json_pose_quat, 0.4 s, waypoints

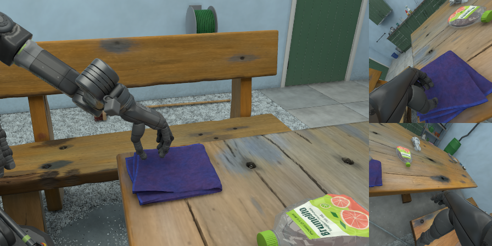R 557 -126 974, 0 0 -100, 100 0 0, 96, tips 15 -12 123, 21 106 124, 4 106 125, -13 107 122, -28 104 102. L 595 233 797, 2 2 -100, -69 -72 -2, 29, tips 15 -25 124, 21 -69 125, 4 -70 125, -12 -70 122, -27 -72 110. Camera 1006 -324 1209, -45 78 -43, 87 50 0
{"right": {"position": [0.557, -0.126, 0.974], "rotation": [0.001, -0.707, -0.707, 0.001], "gripper": 0.096, "thumb": [0.015, -0.012, 0.123], "index": [0.021, 0.106, 0.124], "middle": [0.004, 0.106, 0.125], "ring": [-0.013, 0.107, 0.122], "little": [-0.028, 0.104, 0.102]}, "left": {"position": [0.595, 0.233, 0.797], "rotation": [0.011, -0.928, 0.372, -0.005], "gripper": 0.029, "thumb": [0.015, -0.025, 0.124], "index": [0.021, -0.069, 0.125], "middle": [0.004, -0.070, 0.125], "ring": [-0.012, -0.070, 0.122], "little": [-0.027, -0.072, 0.110]}}

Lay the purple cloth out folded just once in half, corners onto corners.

{"right": {"rotation": [0.000, -0.707, -0.707, 0.001]}, "left": {"position": [0.575, 0.228, 0.793], "rotation": [0.031, -0.882, 0.470, -0.016], "thumb": [0.015, -0.025, 0.125], "index": [0.021, -0.069, 0.126], "middle": [0.004, -0.069, 0.125], "little": [-0.027, -0.071, 0.110]}}
